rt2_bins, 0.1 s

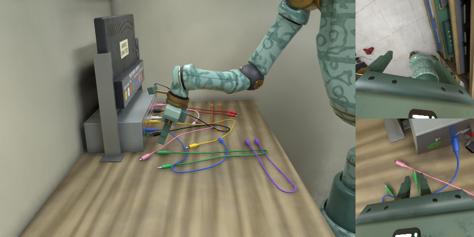R 428 -530 835, 21 -32 -92, -83 -56 1, 23. L 461 242 885, 0 0 -100, 0 -100 0, 110. Base. Camera 1176 180 1230, -72 -62 -31, -64 77 -5

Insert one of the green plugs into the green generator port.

0 128 129 123 128 128 126 202 128 128 128 128 128 128 0 128 128 128
